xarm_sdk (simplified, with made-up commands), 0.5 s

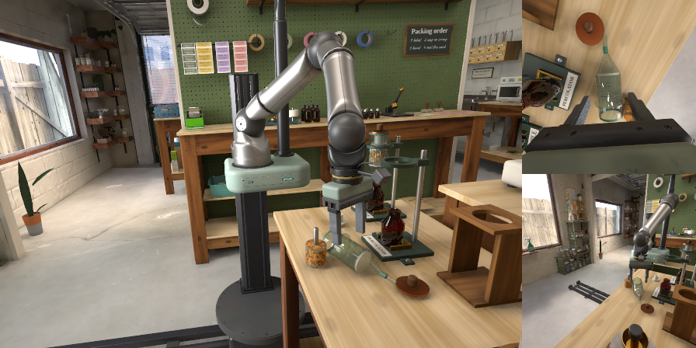R 595 147 81, 5 3 -100, 45 -89 -1, 69. Base. Camera 1150 -116 394, -95 13 -27, 14 99 -5
arm.set_servo_cartesian([594.6, 147.4, 80.9, -179.7, -3.6, 26.5])
arm.set_gripper_position(537)
base.move(0.0, 0.0, 0.0)

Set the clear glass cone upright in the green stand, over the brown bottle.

arm.set_servo_cartesian([596.7, 148.3, 32.3, -180.3, -3.4, 26.5])
